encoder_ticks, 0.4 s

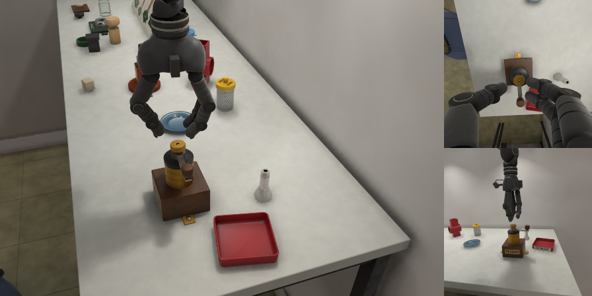R joints -25 133 28 107 -73 35 151, 677 -485 196, 0 0 -100, 94 -34 0, 35, tips 0 -32 176, 15 26 177, -15 25 177. Torso joints 493. Base. Camera 408 -1071 618, 43 68 -59, 85 -53 2
1763,3562,2362,3261,1217,2444,3771,35,0,-32,176,15,26,177,-15,25,177,493,0,0,2048

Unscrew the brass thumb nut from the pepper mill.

1754,3559,2368,3263,1220,2434,3833,35,0,-30,176,15,28,178,-15,28,178,493,0,0,2048
